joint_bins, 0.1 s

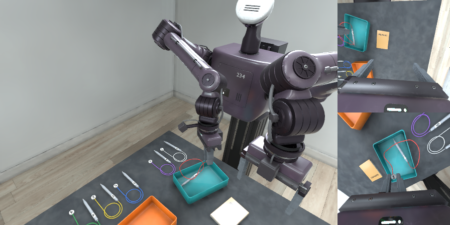R joints 123 -1 -110 97 -55 28 44, 401 125 125, 1 17 -99, -49 -86 -15, 14. L joints 153 41 -147 93 -83 42 121, 483 343 251, 0 0 -100, 0 100 0, 110. Torso joints 678. Camera 849 425 658, -55 -64 -54, -76 65 1

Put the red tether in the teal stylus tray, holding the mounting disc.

137 131 133 127 124 138 127 1 128 128 128 128 128 128 128 255 127
